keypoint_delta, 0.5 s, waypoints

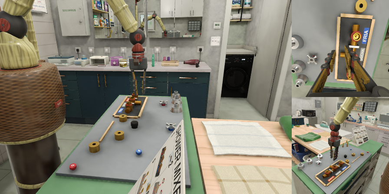R -39 306 978, 1 100 -2, -100 2 3, 27. Base. Camera 1307, -1 33 94, 100 2 0

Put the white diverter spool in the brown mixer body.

R547497314503499496503500482 B500500500
